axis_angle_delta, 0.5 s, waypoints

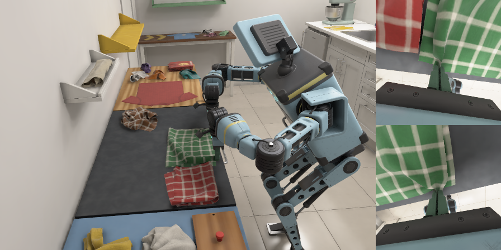R 473 -89 821, 1 2 -100, -4 -100 -3, 2. L 485 172 821, 0 -5 -100, -4 -100 5, 2. Base. Camera 662 1332 1600, -4 -88 -46, -100 6 -4

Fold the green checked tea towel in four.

right position: 0.0 0.0 0.0; rotation: -0.91 0.33 -0.25 0.1; gripper: 1.7
left position: 0.0 0.0 0.0; rotation: 0.99 0.03 -0.12 0.1; gripper: 1.7
